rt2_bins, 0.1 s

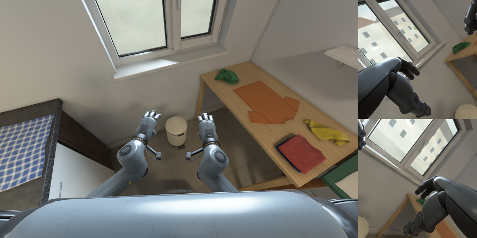R 432 -122 1001, 57 -2 -82, 82 -5 57, 75, tips 17 1 124, 28 92 125, 6 93 125, -17 93 121. L 452 101 1005, 57 -12 -82, -80 18 -58, 75, tips 16 -1 124, 28 -92 125, 6 -92 125, -17 -93 121. Base. Head -2 55. Camera 124 -2 1521, 57 -2 -82, -3 -100 0

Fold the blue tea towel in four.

0 128 128 128 128 128 128 56 128 128 128 128 128 128 128 128 128 128 128 128 128 128 128 128 128 128 55 128 128 128 128 128 128 128 128 128 128 128 128 151 128 125 128 128
